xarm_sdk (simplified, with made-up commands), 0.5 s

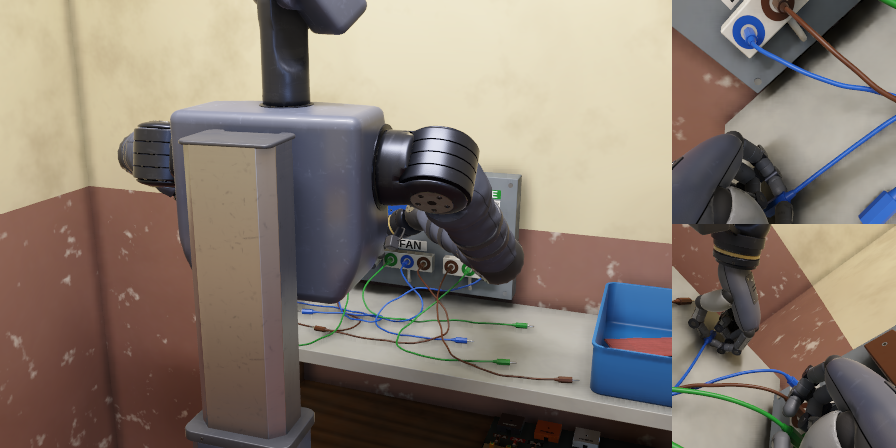R 606 78 89, 28 31 -91, 6 94 34, 6, tips 18 32 106, 18 63 108, 6 43 74, -10 41 63, -22 40 58. L 524 229 -5, 3 9 -100, -100 -1 -4, 0, tips 18 -37 104, 19 -57 107, 6 -43 66, -10 -40 59, -21 -40 53. Base. Camera -971 -456 673, 90 34 -28, 35 -94 -2
right.set_servo_cartesian([606.4, 78.3, 88.8, 159.3, 14.3, 171.2])
right.set_gripper_position(53)
right.move_thumb(17.7, 32.0, 106.4)
right.move_index(17.8, 62.6, 107.9)
right.move_middle(6.5, 43.4, 73.6)
right.move_ring(-10.2, 41.1, 63.0)
right.move_little(-22.0, 39.9, 57.9)
left.set_servo_cartesian([524.4, 228.7, -4.7, -178.0, 4.9, -89.1])
left.set_gripper_position(0)
left.move_thumb(18.1, -37.2, 104.4)
left.move_index(18.6, -56.8, 106.8)
left.move_middle(6.4, -43.3, 66.2)
left.move_ring(-9.8, -40.4, 58.9)
left.move_little(-21.4, -39.9, 53.5)
base.move(0.0, 0.0, 0.0)

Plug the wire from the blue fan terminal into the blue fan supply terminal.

right.set_servo_cartesian([606.6, 78.3, 88.4, 159.3, 14.3, 171.2])
right.set_gripper_position(0)
right.move_thumb(17.7, 37.0, 106.4)
right.move_index(18.9, 57.6, 108.0)
right.move_middle(6.5, 43.5, 74.1)
right.move_ring(-10.2, 40.1, 66.3)
right.move_little(-21.5, 38.9, 59.5)
left.set_servo_cartesian([523.3, 229.7, 9.2, -178.3, 5.0, -89.1])
left.move_thumb(21.0, -57.1, 92.4)
left.move_index(23.6, -35.8, 92.8)
left.move_middle(6.4, -44.4, 63.2)
left.move_ring(-9.8, -42.0, 55.8)
left.move_little(-21.6, -41.5, 50.7)
base.move(0.2, 0.0, 0.0)
